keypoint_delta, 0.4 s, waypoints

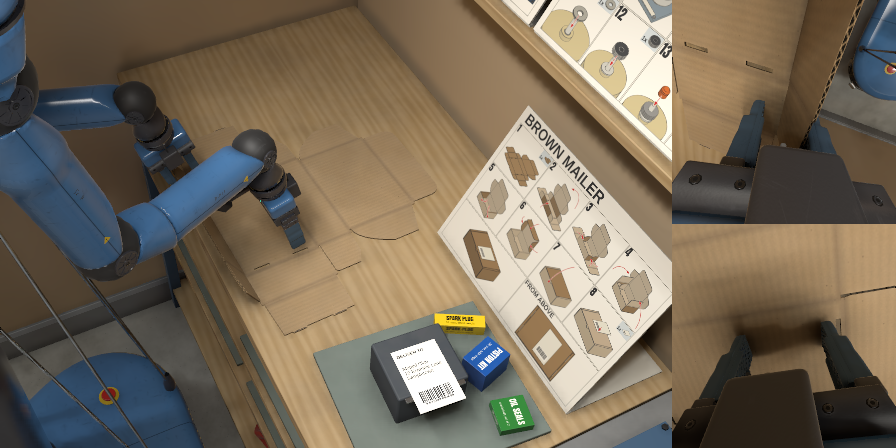R -84 1238 1083, 21 97 11, 49 0 -87, 74. L -286 1224 1199, 26 96 15, -83 30 -47, 40. Base. Camera 1255, 0 75 66, 100 -1 0

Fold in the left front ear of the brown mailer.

R500517498494499502500500495 L534492550500499469495507481 B500500500
